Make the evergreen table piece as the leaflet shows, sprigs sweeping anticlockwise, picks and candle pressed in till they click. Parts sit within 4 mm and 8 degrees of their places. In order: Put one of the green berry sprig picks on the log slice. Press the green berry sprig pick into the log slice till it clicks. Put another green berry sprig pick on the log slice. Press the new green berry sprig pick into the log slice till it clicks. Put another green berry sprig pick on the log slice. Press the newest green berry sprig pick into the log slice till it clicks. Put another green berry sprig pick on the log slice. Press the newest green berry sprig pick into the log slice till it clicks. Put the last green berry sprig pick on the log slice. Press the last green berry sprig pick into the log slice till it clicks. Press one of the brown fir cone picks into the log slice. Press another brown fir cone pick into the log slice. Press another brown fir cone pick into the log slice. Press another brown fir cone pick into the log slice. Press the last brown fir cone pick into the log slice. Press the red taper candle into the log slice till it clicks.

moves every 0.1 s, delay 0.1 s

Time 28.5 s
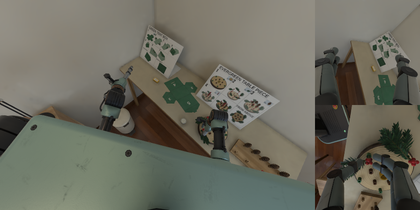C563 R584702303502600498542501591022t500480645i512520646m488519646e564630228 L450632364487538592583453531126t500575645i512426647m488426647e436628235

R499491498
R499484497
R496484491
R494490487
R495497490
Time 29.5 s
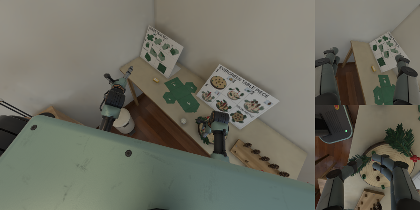C563 R582698300502600499542500591021t500480645i512517644m488519646e563630224 L450632364488538592583453531126t500575645i512426647m488426647e436628236

R499514497i500504504m500501501
R499516496
Ri500508506
Ri500511507
Ri500512508
Ri500514509
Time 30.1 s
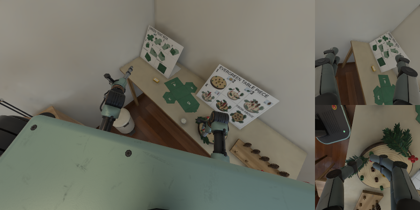C563 R583699301503600501542498591019t500480645i512513642m488520647e564630225 L450632364488538592583453531126t500575645i512426647m488426647e436628236

Ri500516510
Ri500517510
R497513493i500519510
R498504493i500521510
R500494493
R510485489i500519507
R522480484i500514503
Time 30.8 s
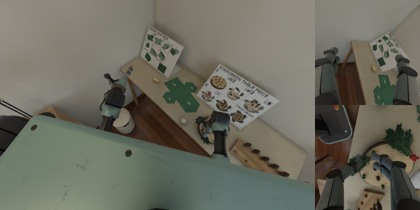C563 R583697299502600499542500591024t500480645i512521649m488520647e563630223 L450632364488538592583453531126t500575645i512426647m488426647e436628236

R532485476500501501500i500494497
R539494469i500487495
R543498466i500488495
R543499467i500493497
R542499469
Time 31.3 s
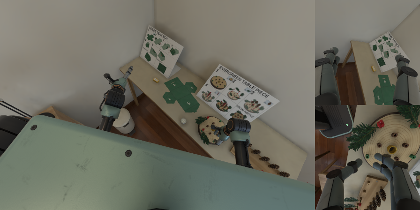C563 R600691286501600498543501590024t500480645i512522648m488520647e584626209 L450632364488538592583453531126t500575645i512426647m488426647e436628236

R542499468
R541499468500501500500
R541499468501501500500
R542499467
R542499467
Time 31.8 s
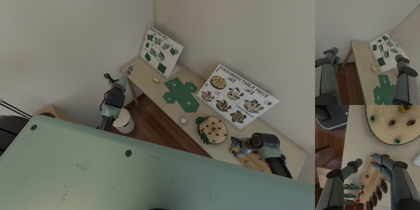C563 R623691269501600499544501590023t500480645i512520647m488520647e610608195 L450632364488538592583453531126t500575645i512426647m488426647e435628236

R541499469
R542499469500501500500
R542499468
R541499468
R536499471501500500500
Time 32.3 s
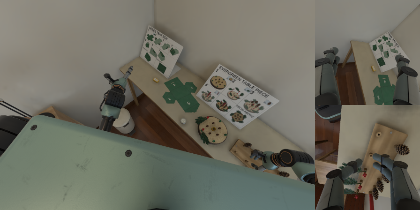C563 R647691252501600499544500590023t500480645i512520647m488520647e627585191 L450632364488538592583453531126t500575645i512426647m488426647e435628236

R530500476
R523505481
R516511486
R509516492
R503517496
